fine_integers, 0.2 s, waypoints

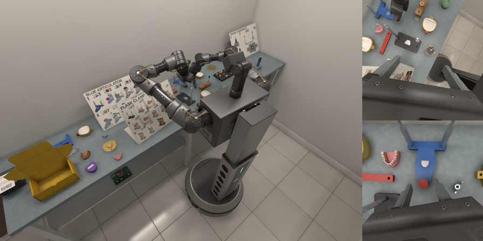R 681 -109 54, 37 17 -91, 41 -91 0, 53. L 419 54 285, 14 -38 -91, -94 -34 0, 110. Base. Camera -437 653 1102, 55 -35 -76, -53 -85 0
68131,-10879,5384,-29208,-6276,-6236,5326,41945,5373,28522,23446,-16373,4994,11000,0,0,0

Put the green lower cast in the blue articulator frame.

65452,-12660,8367,-29800,-4519,-6224,8026,41921,5357,28530,23449,-16376,4996,11000,-3,0,3
